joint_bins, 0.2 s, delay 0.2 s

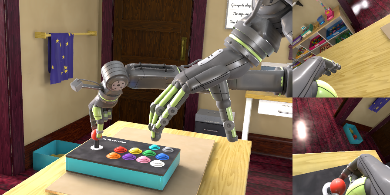R joints 87 10 -81 43 45 -94 90, 681 -196 114, 0 1 -100, 50 -87 -1, 16, tips 16 25 124, 15 68 126, 7 45 63, -10 43 56, -22 42 51. L joints 101 66 -64 121 82 -97 53, 423 268 292, 0 0 -100, -100 0 0, 96, tips 15 12 123, 21 -106 124, 4 -106 125, -13 -107 122, -28 -104 102. Torso joints 371. Base. Camera 469 773 461, 6 -97 -23, -100 -8 5

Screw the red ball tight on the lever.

125 153 130 166 132 153 89 59 127 124 128 128 133 128 128 128 128 128 128 128 128 128 128 128 128 128 128 128 128 128 255 128 128 128 128 128 128 128 128 128 128 128 128 128 128 128 128 128 128 128
